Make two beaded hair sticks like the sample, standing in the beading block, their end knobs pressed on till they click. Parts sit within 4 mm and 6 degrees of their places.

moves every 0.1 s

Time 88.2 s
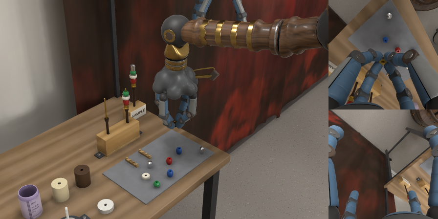C532 R546641602500600500427500432195t500390679i609500679m500609679r391500679e623589535 L506678517500600500582500442012t500515679i516500680m500484679r485500679e590583461

L462464501500489500500
L461466501500489500500
L460468502500490501500
L459470501500490501500i493501496r506499497e473488531
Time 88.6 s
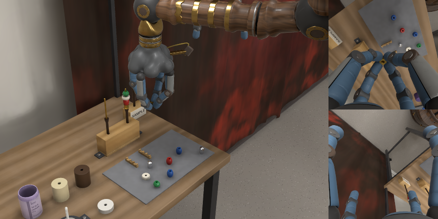C532 R546641602500600500427500432195t500390679i609500679m500609679r391500679e623589535 L491665519500600500589500455012t500515679i516500680m500484679r485500679e581580472

L458473501500489500500
L457475503500489500500
L455480502500490501500
L457485501501491501500
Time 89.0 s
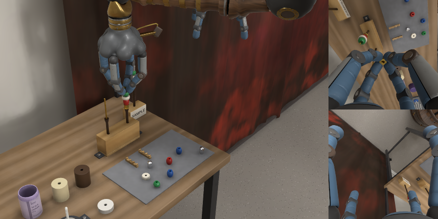C532 R546641602500600500427500432195t500390679i609500679m500609679r391500679e624589535 L472653520501600499595499470012t500515679i515500679m500484679r485500679e567574485

L466491501501493501500
L477495500500496501500
L490498500
L498499499
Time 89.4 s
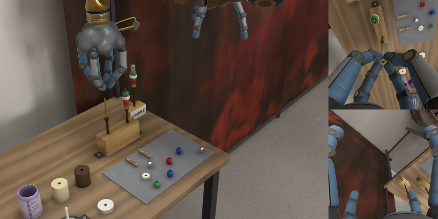C532 R546641602500600500427500432195t500390679i609500679m500609679r391500679e624589534 L458650521501600499598499479012t500515679i515500679m500484679r485500679e557570490

L502500499501500501500
hold
hold
hold
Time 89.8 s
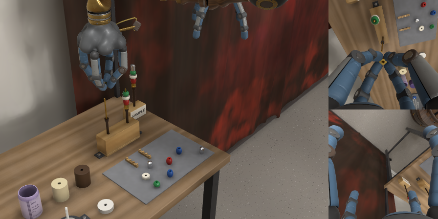C532 R546640602500600500427500432195t500390679i609500679m500609679r391500679e624589534 L458650521500600500598500479012t500515679i515501679m500484679r485500679e557571490

hold
hold
hold
hold
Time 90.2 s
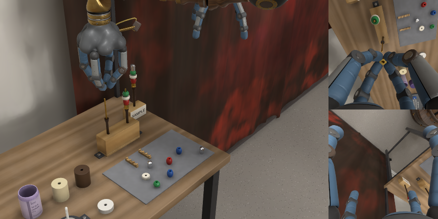C532 R546641602500600500427500432195t500390679i609500679m500609679r391500679e624589534 L458650521500600500598500479012t500515679i515500679m500484679r485500679e557571489

L499506499
L498513500i493500496m500507497r506500497e492498502
L499516500
L500516500
